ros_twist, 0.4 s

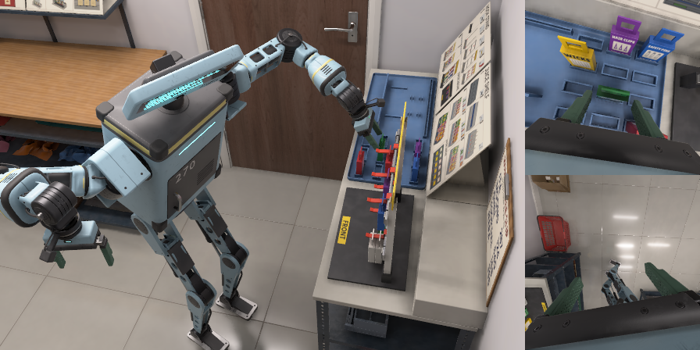R 220 -508 434, 0 -1 -100, -82 -57 1, 110. L 463 572 98, 48 17 -86, 33 -95 -1, 70. Base. Camera 1097 -832 1448, -47 54 -70, 81 58 -10

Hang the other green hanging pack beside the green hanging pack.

right_twist: {linear: {x: 0.000, y: 0.000, z: 0.000}, angular: {x: 0.00, y: 0.00, z: 0.00}}
right_gripper: {position: 0.110}
left_twist: {linear: {x: 0.029, y: 0.008, z: -0.052}, angular: {x: 0.00, y: 0.00, z: 0.00}}
left_gripper: {position: 0.070}
cmd_vel: {linear: {x: 0.000, y: 0.000}, angular: {z: 0.000}}
